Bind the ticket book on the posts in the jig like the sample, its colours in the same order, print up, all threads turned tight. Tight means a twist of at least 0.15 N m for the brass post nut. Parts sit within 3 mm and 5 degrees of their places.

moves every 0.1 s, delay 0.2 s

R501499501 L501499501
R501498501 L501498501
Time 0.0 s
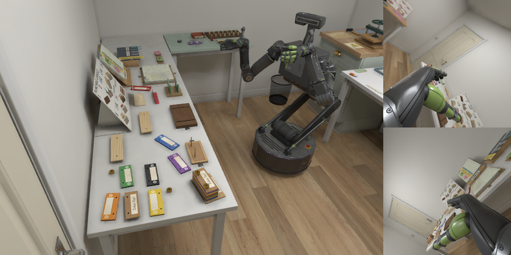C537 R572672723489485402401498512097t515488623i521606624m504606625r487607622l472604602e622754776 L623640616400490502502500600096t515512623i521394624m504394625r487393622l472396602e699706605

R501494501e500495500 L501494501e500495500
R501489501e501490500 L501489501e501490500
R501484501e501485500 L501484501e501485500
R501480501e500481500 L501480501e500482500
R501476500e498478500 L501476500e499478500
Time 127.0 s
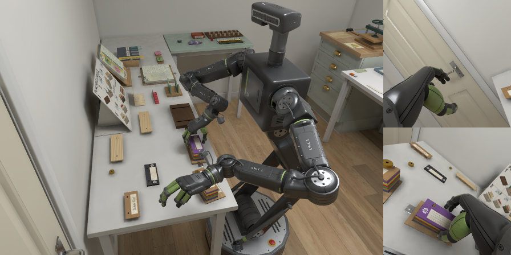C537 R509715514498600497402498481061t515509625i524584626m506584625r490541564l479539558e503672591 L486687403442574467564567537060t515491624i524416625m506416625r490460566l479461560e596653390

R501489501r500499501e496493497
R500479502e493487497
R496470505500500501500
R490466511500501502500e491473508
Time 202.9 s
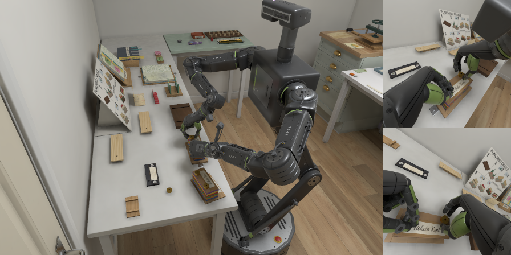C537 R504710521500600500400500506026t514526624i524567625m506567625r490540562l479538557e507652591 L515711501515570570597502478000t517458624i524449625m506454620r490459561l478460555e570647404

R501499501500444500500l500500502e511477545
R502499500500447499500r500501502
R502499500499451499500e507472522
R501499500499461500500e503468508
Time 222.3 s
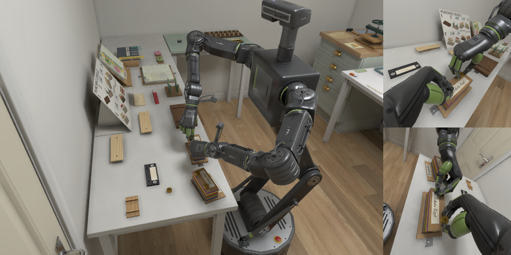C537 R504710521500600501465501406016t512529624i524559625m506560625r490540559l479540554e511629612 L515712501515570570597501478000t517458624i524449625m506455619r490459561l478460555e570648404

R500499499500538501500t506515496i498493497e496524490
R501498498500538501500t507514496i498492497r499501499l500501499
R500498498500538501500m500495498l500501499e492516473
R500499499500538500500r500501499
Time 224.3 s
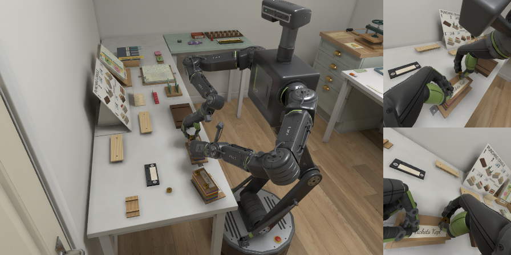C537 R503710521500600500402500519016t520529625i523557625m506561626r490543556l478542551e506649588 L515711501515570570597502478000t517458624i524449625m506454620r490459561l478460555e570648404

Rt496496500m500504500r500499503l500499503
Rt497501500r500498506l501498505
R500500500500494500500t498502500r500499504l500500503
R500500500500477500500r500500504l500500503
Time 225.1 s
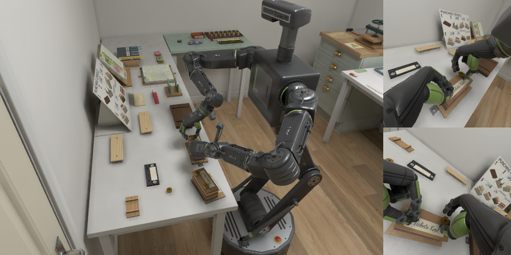C537 R503710521500600500401500487029t516525624i523568625m506568625r490541564l478540558e506645596 L515711501515570570597502478000t517458624i524449625m506454620r490459561l478460555e570648404

R501499500500453500500r500499501
R502499500500454499500l500499501
R501499499499459499500e504472508
R500499499499476500500
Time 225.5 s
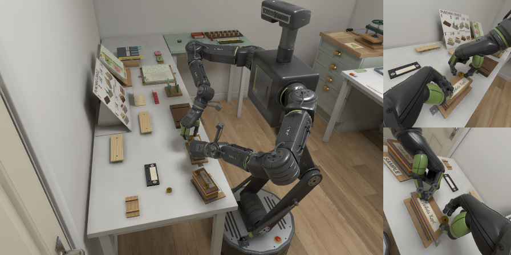C537 R503711521500600501432501427028t515525624i523568625m506568625r490541566l479540559e510638610 L515712501515570570597502478000t517458624i524449625m506455619r490459561l478460555e570648404

R500498499499492500500
hold
R500499500
Rt500505500i500495500m500495500
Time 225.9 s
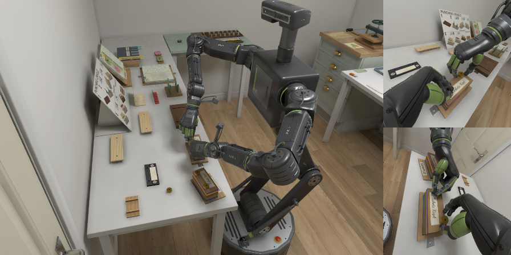C537 R503710520500600500465500406028t515525624i523568625m506568625r490540566l478539560e511630612 L515712501515570570597502478000t517458624i524449625m506455619r490459561l478460555e570648404

hold
R500499500500501500500t500501500i500495500m500495500
Rt500499500i500495500m500495500
Ri500495500m500495500
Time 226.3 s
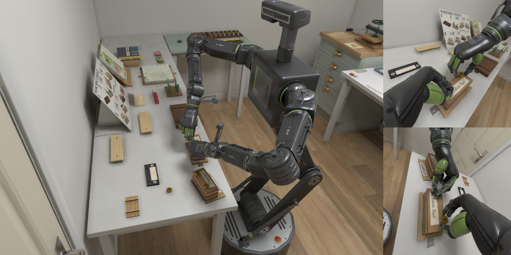C537 R503710521500600500465500406023t515527625i523564625m506564625r490540566l478539560e511630612 L515712501515570570597502478000t517458624i524449625m506455619r490459561l478460555e570648404

Ri500495500m500495500
Ri500500499m500495500
Rt500507499i500497499m500498499
R501500500500503500500t501515497i499493498m500495497r500501498l501501498
R501500500500516500500t501517495i499491497m500494496r500500497
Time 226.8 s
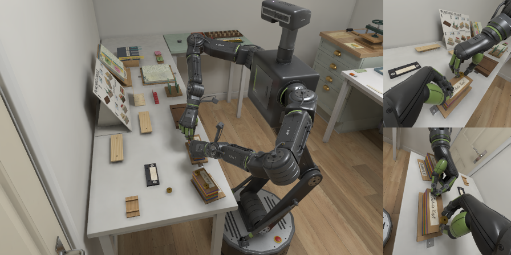C537 R503710520500600500464500407019t515526625i524559626m506558626r490540566l478539560e511630612 L515712501515570570597502478000t517458624i524449625m506455619r490459561l478460555e570648404

R501500500500530500500r500500497l501500497
R500499499500536500500t503517495i498491497m499491496r500500497l500500497e496521491
R500498499500538501500t505519495i497490497m499490496r500500497
R500498499500538501500t507521494i497489496m499489495r500500497l500500498
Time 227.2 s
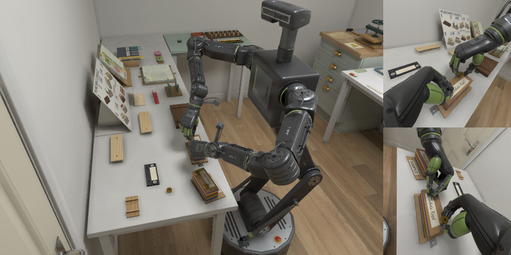C537 R503710521501600500438500421015t512529624i525558625m507559625r490540563l479539557e511638611 L515712501515570570597502478000t517458624i524449625m506455619r490459561l478460555e570648404

R499499499500537500500t507519495i498491497m500490496r500500497l501501498e492513470
R499499500500537500500t507517496i498493498l501501498
R499499500501538500500t508520494i498493497m499489495r500501497l500501498e493510465
R499499500501538500500t510523493i498492497m499488494l500500498
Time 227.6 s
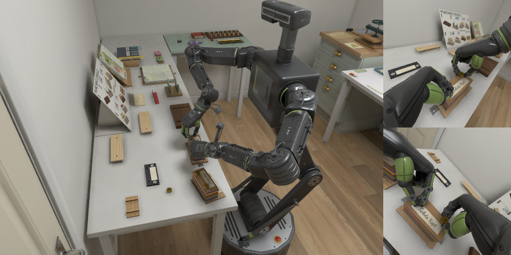C537 R503710521500600500408500460015t511528624i524556625m506559625r490540560l479540554e508643603 L515712501515570570597502478000t517458624i524449625m506455619r490459561l478460555e570648404

R500499500501534501500m499487494l500501498
R500499502501521501500r499501499l500501499
Rt500521493m498486493
Rt494514495m498485492r499502499
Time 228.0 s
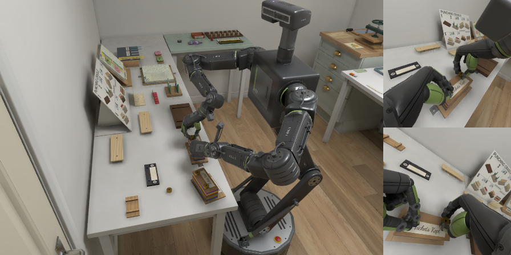C537 R503710520500600500401500516009t521532624i523553624m507559626r491541557l479541551e506649588 L515711501515570570597502477000t517458624i524449625m506454620r490459561l478460555e570648404

R503501503t493509497i499493498m499488495
hold
Rt492506498i499495498m501492497
Rt492500500i500498499m500495498r500500501l500500501
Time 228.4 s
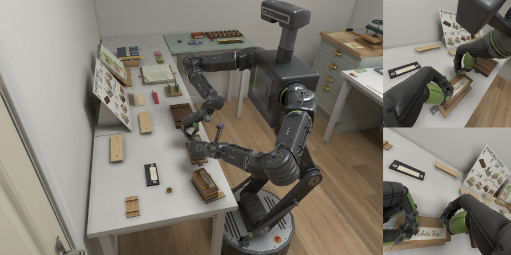C537 R502710520499600500402499520000t525542621i523552624m506556625r490543556l478542551e506649587 L515711501515570570597501478000t517458624i524449625m506455619r490459561l478460555e570648404

Rt491496501i500499500m500497499r500499502l500499502
Ri500499500r500499503l501499502
Rm500496499l501499502
R504501503t491498501
R503499503t491498501r500501499l500500499
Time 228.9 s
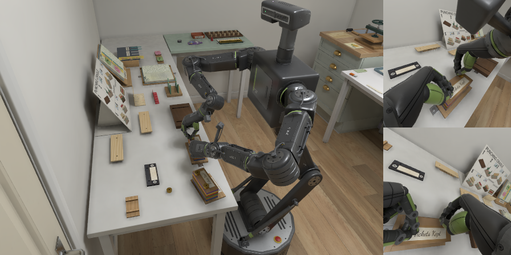C537 R502709520499600500402499520000t525541621i523553625m506557625r490542559l479541553e506649587 L515711501515570570597502478000t517458624i524449625m506454620r490459561l478460555e570648404

R503497503t491497501m500496498
R502495503500499499500t491497501i500500499
R502493503t491497501i500501500m500497499r500499501l501500501
R501490502m500497499e499490501
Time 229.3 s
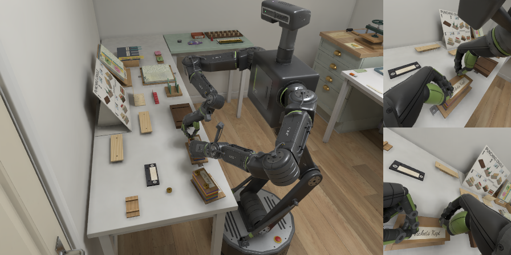C537 R503708520499600500402499519002t524538623i523552625m506557626r490542558l478541553e506649587 L515711501515570570597502478000t517458624i524449625m506454620r490459561l478460555e570648404

R500486500t499495500i501506501m500504500r500499502e498481498
R500486500t500491501i501512501m500512501r500498503l501498503e498478498
R501491500t500489501i500515501m500515501r500497504l500499506e499487499
R501496500t500491501i500512500l500499505e500494498
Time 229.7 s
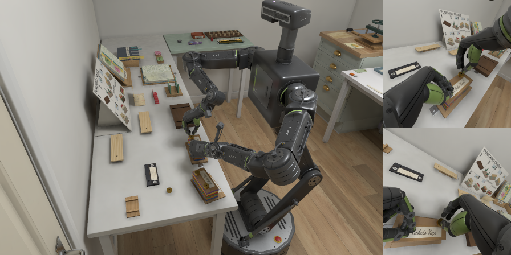C537 R503704521500600500402500519008t515533623i524556625m506557624r490541560l479540554e505644588 L515711501515570570597502478000t517458624i524449625m506455619r490459561l478460555e570648404

Rm500506500r500500502e500500500
hold
Rr500501501
R500499500500499500500r500501501
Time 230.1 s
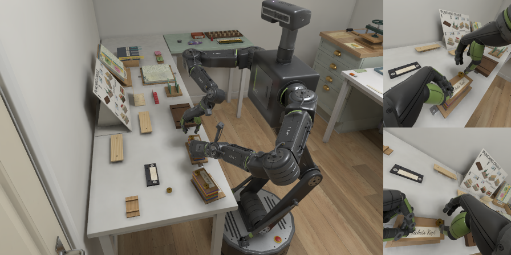C537 R503702521500600500402500519032t515523624i524570625m506570625r490539564l479539559e505641588 L515712501515570570597502478000t517458624i524449625m506455619r490459561l478460555e570648404

R500499500500494500500r500501501
R501500500500487500500r500501501
R501500500501481500500
R501499500500476500500r500500501e503491520
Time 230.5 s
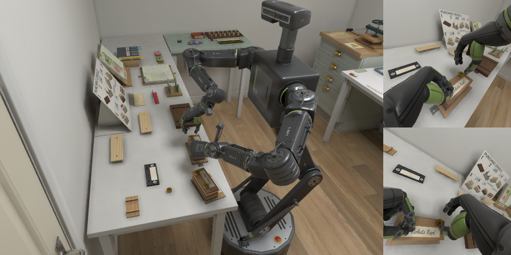C537 R503702521500600500401500512033t515523624i524571625m506571625r490540565l479539560e505641589 L515711501515570570597502478000t517458624i524449625m506455620r490459561l478460555e570648404

R501499501500475500500
R501499501500475500500
R502499500500474499500
R501499500500474500500
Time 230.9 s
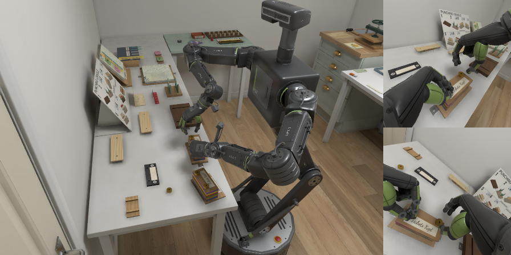C537 R503702521500600501403500477033t515523624i524571625m506571625r490540566l479539560e506638597 L515711501515570570597502478000t517458624i524449625m506455619r490459561l478460555e570648404

R501499500500475500500e506492524
R501500500500475500500
R501500500500474500500
R502501501500474499500
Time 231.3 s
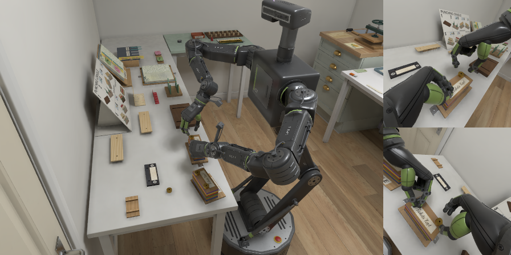C537 R503702521500600501421500438033t515523624i524571625m506571625r490540566l479539560e510634609 L515711501515570570597501478000t517458624i524449625m506455620r490459561l478460555e570647404

R501499501500475499500
R501499500500475500500
R501499500500474500500
R501499500500474499500
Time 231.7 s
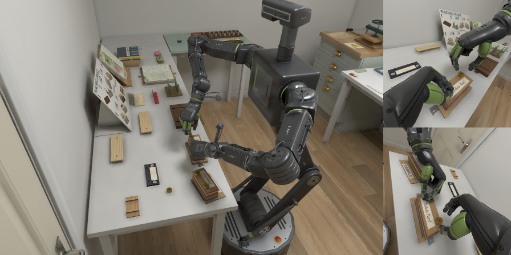C537 R504702521500600501446501416033t515523624i524571625m506571625r490540566l479539560e512632614 L515712501515570570597501478000t517458624i524449625m506455619r490459561l478460555e570647404

R501499500500474500500
R501499500500474500500
R501499500500474500500
R501499499500475500500
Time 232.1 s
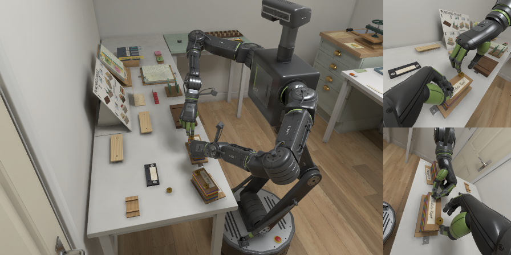C537 R504702521500600501486501401033t515523624i524571625m506571625r490540566l479539560e513626615 L515712501515570570597501478000t517458624i524449625m506455619r490459561l478460555e570647404

R502500500499479500500
R502499500499484499500
R501499500500491500500
hold
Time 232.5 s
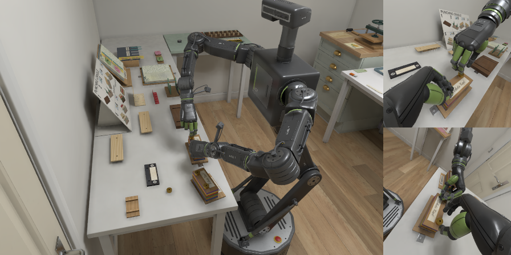C537 R504702521500600500514500401033t515523624i524571625m506571625r490540566l479539560e512629614 L515712501515570570597501478000t517458624i524449625m506455619r490459561l478460555e570647404

hold
hold
hold
R500505499
R499510498
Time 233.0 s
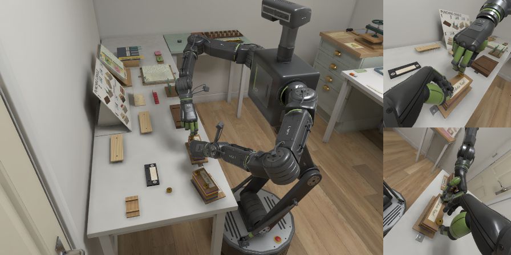C537 R504702521500600500520500402033t515523624i524571625m506571625r490540566l479539560e512631614 L515712501515570570597501478000t517458624i524449625m506455619r490459561l478460555e570647404

R500512499
R500512500
R501511500
R501509499t500501500
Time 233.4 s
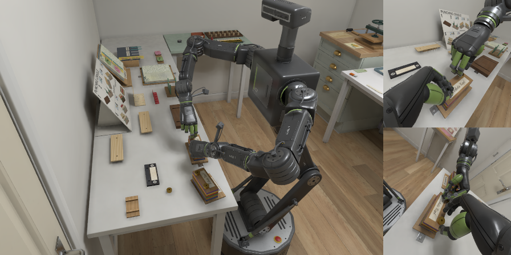C537 R504706521500600500520500402033t515523624i524571625m506571625r490540566l479539560e511633613 L515712501515570570597501478000t517458624i524449625m506455619r490459561l478460555e570647404

R500506499t500503500i500499500m500499500r500500499l500500499
R500504500i500498500m500497500r499500500l501500500
R500502500t500503500i500499500m500498500r500500499l500500499
Rt499500500m500499500r500500501l500500501
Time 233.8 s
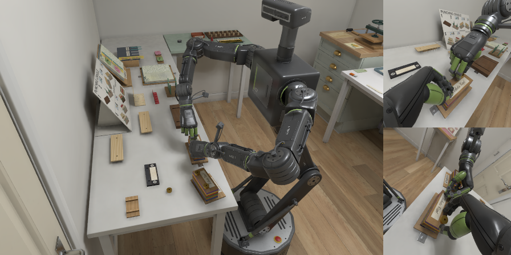C537 R504710521500600500520500402030t515525624i524570625m506570625r490540566l479539559e511635612 L515712501515570570597501478000t517458624i524449625m506455619r490459561l478460555e570647404

Ri500499500
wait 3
R501499500500501500500t500505500i500496500m500495500
hold
Rt500505500i500496500m500495500
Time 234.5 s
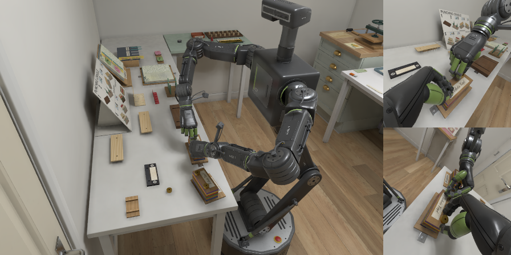C537 R503710521500600500519500402029t515525624i524568625m506569625r490540567l479539560e511636612 L515712501515570570597501478000t517458624i524449625m506455619r490459561l478460555e570647404

Rt501500500i500496500m500495500
Rt500499500i500496500m500495500
Ri500495500m500495500
R501500499i500495500m500500499
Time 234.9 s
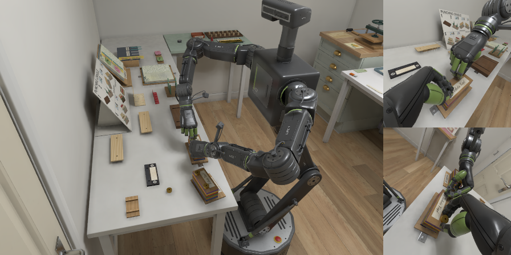C537 R504710521500600500519500402020t515529625i524563625m506562625r490540567l479539560e511635613 L515712501515570570597501478000t517458624i524449625m506455619r490459561l478460555e570647404

R501500500500501500500t500506499i499498500m500497499r500500499l500500499
R500500500500506499500t501516496i499496498m500493497r500500497l500500498
R500500500500513500500t502520494i498494497m500491496l501500497e500488499
R500500500500516500500t502518494i499493497r500500497
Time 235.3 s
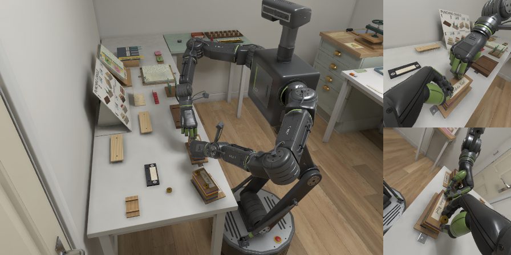C537 R504710521500600500518500402018t515527625i524560626m506560625r490540566l478539560e511635612 L515712501515570570597501478000t517458624i524449625m506455619r490459561l478460555e570647404

R501499499500515500500i498492497m499490496r500500497l501501497
R501499499500509500500r500500497
Rt505518495m499489496r500500497l501501498
R500499500500501500500t506521493i499492497m499488495r500500497l500500498
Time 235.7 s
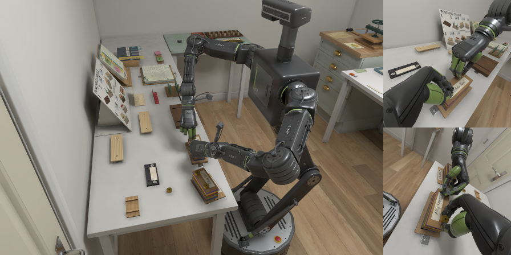C537 R504711521500600500498500400015t513530624i524559625m507560625r490540562l479539556e511631612 L515712501515570570597502478000t517458624i524449625m506455619r490459561l478460555e570647404

Rt506524492i499490497m499487494l500500498
Rt506525492r500501497l500500498
Rl500501498
R500499499500501500500t507524491i497490496m500487494
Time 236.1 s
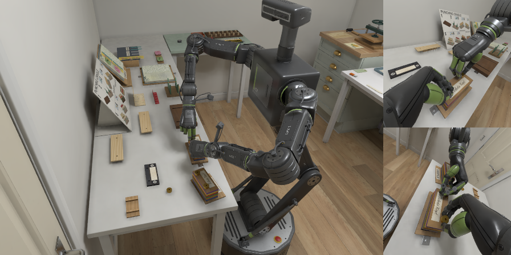C537 R504711521500600500495500400014t513530624i524559625m506560626r490540559l479540554e511630613 L515712501515570570597501478000t517458624i524449625m506455619r490459561l478460555e570647404

R500499499500507500500
R501499499500513500500r499501499l500501499e500496499
R500499500500516500500
R500499499500516500500
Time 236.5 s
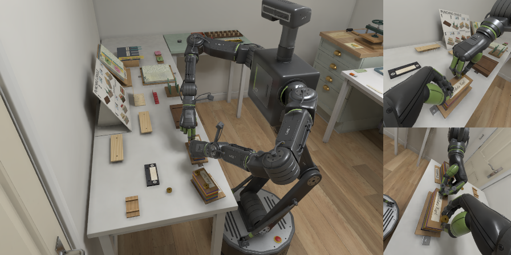C537 R504711521501600500488500401014t513530624i524559625m507560626r490541557l478541552e511629613 L515712501515570570597501478000t517458624i524449625m506455619r490459561l478460555e570647404

R500499499500511500500t509525491r500502499
R500499500
hold
Rt512525491m499486493
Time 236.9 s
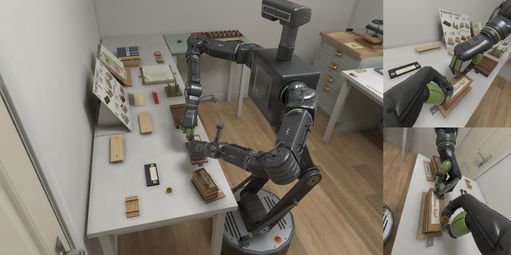C537 R504711521501600500471500404014t510530624i524558625m507560626r490542556l478542551e512632614 L515712501515570570597502478000t517458624i524449625m506455619r490459561l478460555e570647404

hold
R500499500501501500500t512527490i498489496m498485493
R500499500501506500500t512529489i497488495m498484492
R502499499500511500500i497485494m499487494
R503499499500514500500m501492496
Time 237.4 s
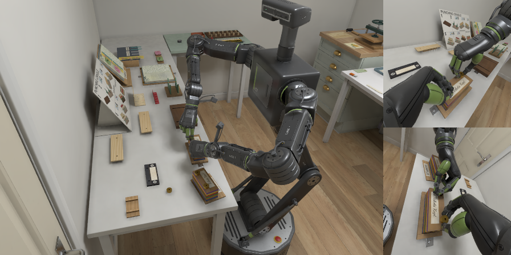C537 R503711521500600500471500404014t513531624i524560625m506558625r490543555l478542551e512632614 L515712501515570570597501478000t517458624i524449625m506455619r490459561l478460555e570647404

R503499498500513500500
R503499497500509500500i496483493
R504498497
hold
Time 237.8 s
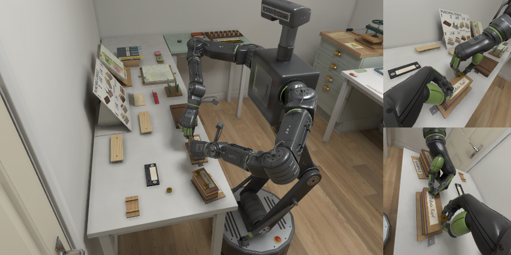C537 R502711522500600501454501411011t513532624i525561625m506554624r490543555l478542551e512636615 L515712501515570570597501478000t517459624i524449625m506455619r490459561l478460555e570647404

hold
Rt508521492i499486495m499495497
Rt503507498i500495498m500498499
Rt500499500i500501500m500502500
Rt500497500i499503500m501504501
Rt500496500i499505500m500506500
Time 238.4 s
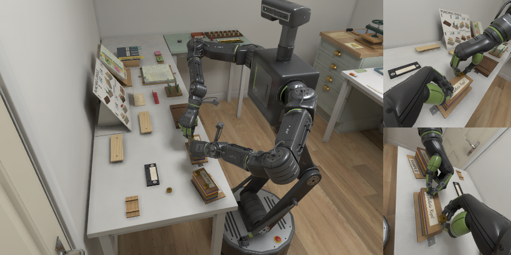C537 R502711522500600501451501413012t513531624i524561625m506553623r490543555l478542551e512637615 L515712501515570569597501478000t517459624i524449625m505455619r490459561l478460555e570647404

Rt502494500i500507500m500513501r500498504l500498504
Rt503495500i501504500m500513501r500499503l500499503
Rt502499500i501501500m500509501r500498506l501498505
Rm500501500l501500503 Lt499495499
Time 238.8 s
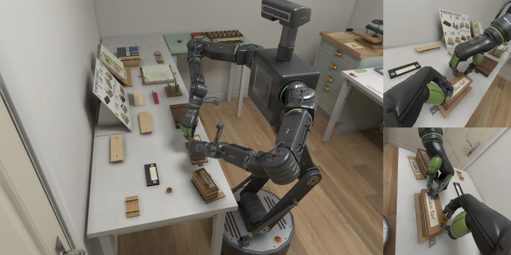C537 R503710521500600500451500413024t513526624i523567625m507562624r490542557l478541552e512637614 L515712501515570570597501478000t517458624i524449625m506455619r490459561l478460555e570647404

Rt500502500m500498500l500500503
Rr500500502l500500502
Rr500500502
Rr500500502l500500502
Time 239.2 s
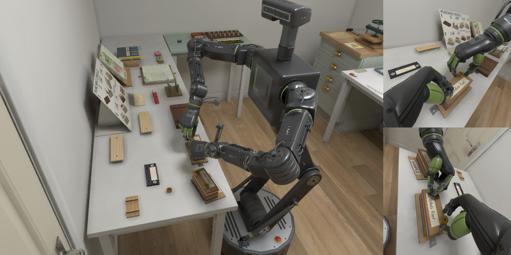C537 R503710521500600501451501413029t515525624i524568625m507568625r490540562l478540557e512637614 L515712501515570570597502478000t517458624i524449625m506455619r490459561l478460555e570647404

Rt500504500i500495500m500496500r500500503l501499502
Rr500500502
Rt500504500i500495500m500496500
Rt500499500i500495500m500496500
Ri500495500m500496500
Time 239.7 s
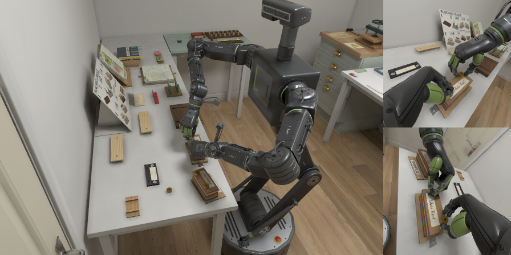C537 R503710521500600501451501413022t515528624i524563625m507564625r490540566l479539560e512637614 L515712501515570570597501478000t517458624i524449625m506455619r490459561l478460555e570647404

Ri500494500m500496500
Ri500499499m500495500
Ri500500499m500495500 Lt499496499
R501500500500501500500t501506499i499495499m500498499
R501500500500506500500t501514497i498491498m499495497r500500497l500500498
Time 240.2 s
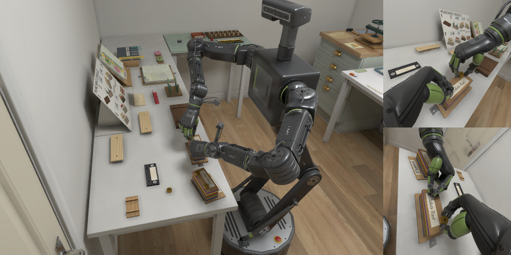C537 R503710521500600500451501413019t515526624i524559626m507560625r490540566l479539560e512637614 L515712501515570570597501478000t517458624i524449625m506455619r490459561l478460555e570647404

R501500501500511500500t502521494i498488496m499492495l501500497e499504497
R500499500500513500500t502521493i498488495m499491495r500500497
R500499500500513500500t503519494i498489496r500500497l501501497
R499499500500509500500m500491496r500500497
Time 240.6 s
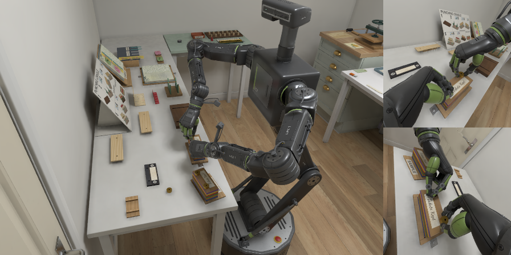C537 R503710521500600500444500417015t514529624i524558626m506559625r490540564l479539558e512638614 L515712501515570570597502478000t516458624i524449625m506455619r490459561l478460555e570647404

Rt506520494m500490496r500500497l500500498
Rt506523492i497488495m499489495r500500497l500500498 Li499502499
Rt507526491i497486495m499488494l500500498
R500499500500501501500t507527490i497486494m499487494r500501498l500501498
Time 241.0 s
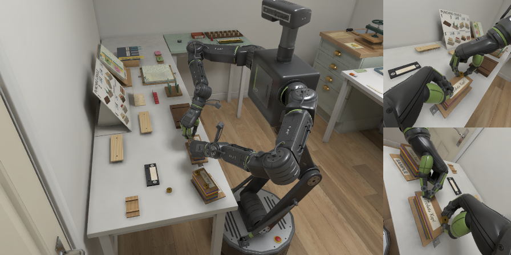C537 R503710521501600500434501425015t512529624i524557625m507559625r490540560l479540555e511640613 L515712501515570570597501478000t517458624i524449625m506454619r490459561l478460555e570648404

R500499500500506501500r500501498l500501498
R500499500500511500500i496486494m499488494
R500499500500513500500
R500499500500513500500t508526490r499501499l500501499
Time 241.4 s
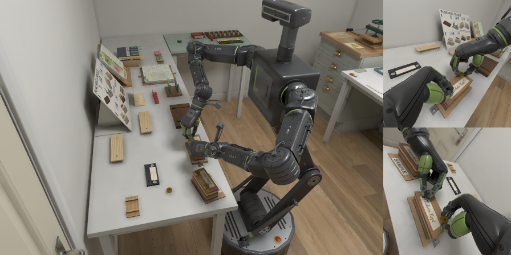C537 R503710521500600500432500427014t513529624i525557625m506558625r490541558l479540552e511641612 L515712501515570570597501478000t517458624i524448625m506454619r490459561l478460555e570647404

R499499500500509500500
Rt511526490r499502499
hold
Ri496485493
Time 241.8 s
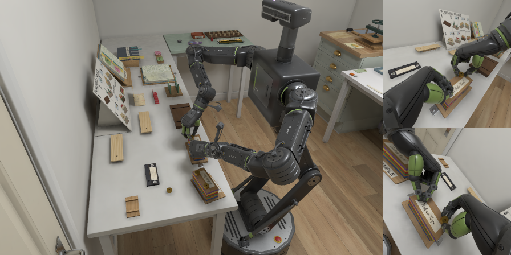C537 R503711521500600500420500439013t510529623i525557625m506558625r490542556l478541551e510643610 L515711501515570570597502478000t517458624i524448625m506454620r490459561l478460555e570648404

hold
R500499500500501500500t512527490m499489495
R499499501500506500500
R499499501500511500500
R499499500501514501500t513527490i495484493
R499499500501513501500e496502488
